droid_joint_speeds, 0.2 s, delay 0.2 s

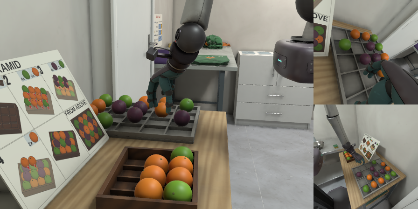R joints -1 46 13 122 75 -40 -25, 469 4 941, 0 0 -100, 69 -72 -1, 65, tips 15 7 125, 23 87 126, 6 87 125, -10 40 66, -21 39 60. Torso joints 830. Base. Camera 306 929 1205, 18 -95 -27, -98 -19 1

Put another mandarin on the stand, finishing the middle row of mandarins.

[0.48, 0.04, -0.22, -0.20, -0.42, 0.37, -0.09, 0.32, 0.000, 0.000, 0.000, 0.000, 0.000, 0.000, 0.000, 0.000, 0.000, 0.000, 0.000, 0.000, 0.000, 0.000, 0.000, -0.001, 0.000, 0.000, 0.00]
